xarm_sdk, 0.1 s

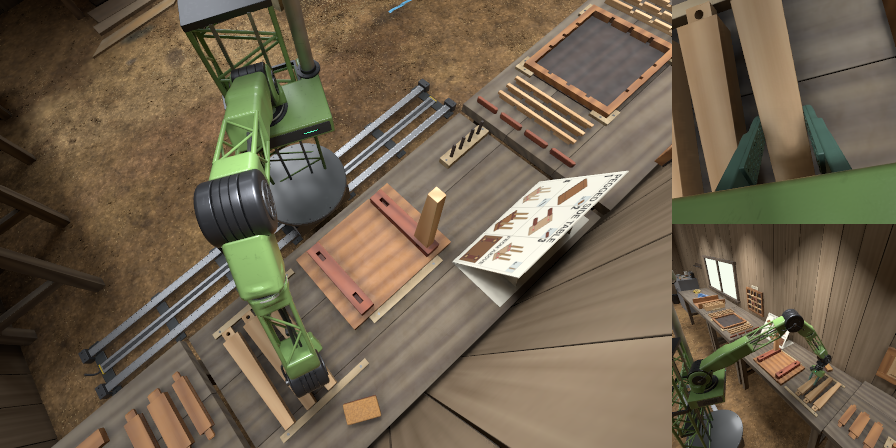R 854 -82 22, -45 -21 -87, -43 90 0, 46. Base. Camera 993 157 1157, -39 -2 -92, 25 96 -13
arm.set_servo_cartesian([854.5, -81.6, 21.5, 179.8, -29.7, -154.2])
arm.set_gripper_position(375)
base.move(0.0, 0.0, 0.0)

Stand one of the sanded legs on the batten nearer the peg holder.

arm.set_servo_cartesian([849.9, -74.9, 49.8, 177.6, -27.8, -151.1])
arm.set_gripper_position(295)
base.move(0.0, -0.2, 0.0)
